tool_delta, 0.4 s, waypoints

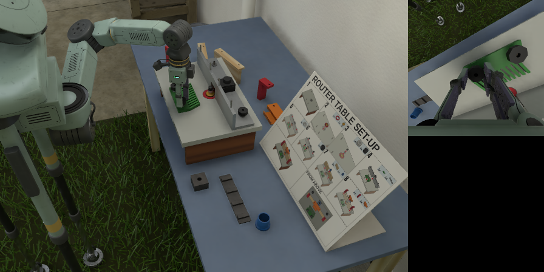R -74 864 1036, 0 100 0, 18 0 98, 31. Base. Camera 1030, 0 71 70, 100 -1 0

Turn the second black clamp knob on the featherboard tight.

R500500500500500515515 B500500500
